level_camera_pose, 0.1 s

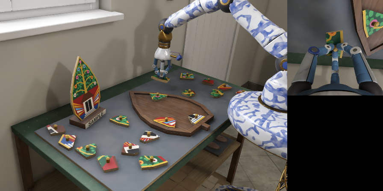R 124 557 1341, 0 100 0, -90 0 -43, 7, tips 0 -11 146, 10 6 147, -10 6 146. Base. Camera 653, 3 45 89, 100 -6 0
R531639585500600500410500457007t500500500i500500500m500500500 B500500500

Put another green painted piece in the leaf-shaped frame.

R525639570501600499403500476000t500509495i489493493m510494494
